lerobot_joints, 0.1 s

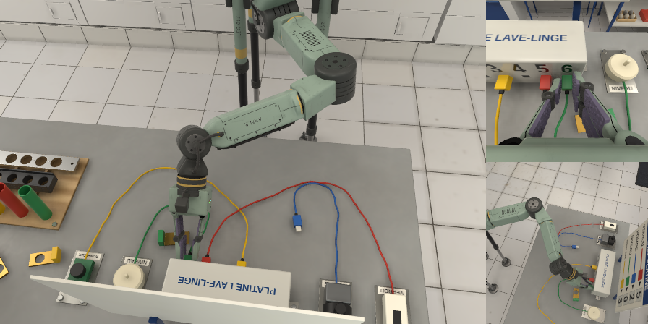R joints -36 100 91 93 121 67 -69, 934 -95 62, 71 3 -70, 4 -100 0, 19. Torso joints 618. Camera 1277 138 928, -56 -15 -81, -18 98 -5
{"j1.pos": -36.2, "j2.pos": 100.3, "j3.pos": 91.2, "j4.pos": 93.2, "j5.pos": 121.1, "j6.pos": 67.2, "j7.pos": -68.6, "grip.pos": 16, "t1.pos": 617.6}

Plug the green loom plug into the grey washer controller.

{"j1.pos": -36.2, "j2.pos": 100.3, "j3.pos": 91.1, "j4.pos": 93.3, "j5.pos": 121.0, "j6.pos": 67.3, "j7.pos": -68.6, "grip.pos": 28, "t1.pos": 617.6}
